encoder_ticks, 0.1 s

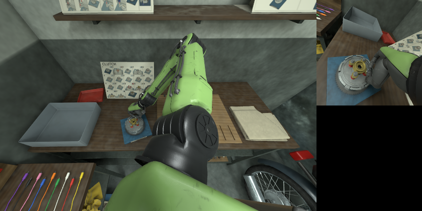R joints -54 100 119 -21 102, 372 -350 96, -4 13 -99, 100 6 -4, 1, tips 17 34 106, 19 56 108, 7 45 63, -10 43 56. Torso joints 809. Base. Head -66 52. Camera 80 -69 707, 25 -56 -79, -91 -41 0
1437,3191,3398,1814,3213,1,17,34,106,19,56,108,7,45,63,-10,43,56,809,0,0,2048,1297,2641

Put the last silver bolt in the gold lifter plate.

1438,3190,3398,1814,3211,0,17,38,104,20,52,106,7,45,63,-10,43,56,806,0,0,2048,1297,2641
